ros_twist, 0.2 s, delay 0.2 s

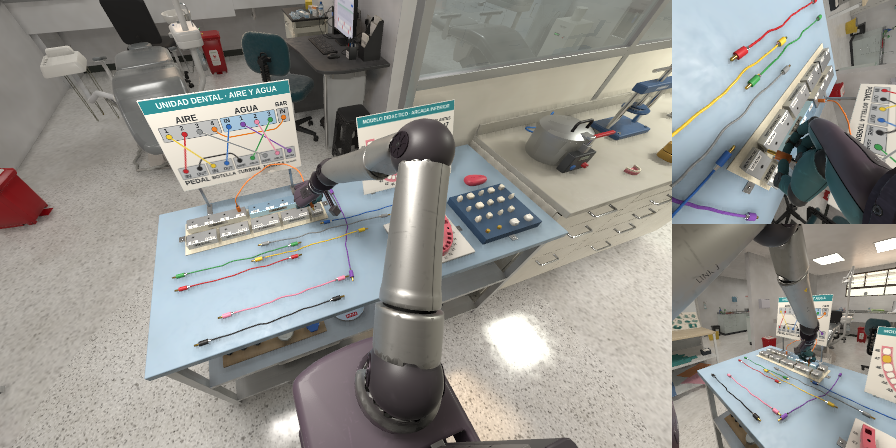R 676 -14 914, 49 -32 -81, 12 95 -30, 1, tips 18 36 105, 18 58 107, 6 45 62, -10 43 56, -22 42 51. Base. Camera 15 127 1605, 60 -21 -77, -33 -94 0

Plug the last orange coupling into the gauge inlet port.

twist: {linear: {x: 0.136, y: -0.025, z: -0.006}, angular: {x: 0.09, y: -1.01, z: -0.68}}
gripper: {position: 0.000}
thumb: {thumb_x: 0.000, thumb_y: 0.000, thumb_z: 0.000}
index: {index_x: 0.000, index_y: 0.000, index_z: 0.000}
middle: {middle_x: 0.000, middle_y: 0.000, middle_z: 0.000}
ring: {ring_x: 0.000, ring_y: 0.000, ring_z: 0.000}
little: {little_x: 0.000, little_y: 0.000, little_z: 0.000}
cmd_vel: {linear: {x: 0.000, y: 0.000}, angular: {z: 0.00}}
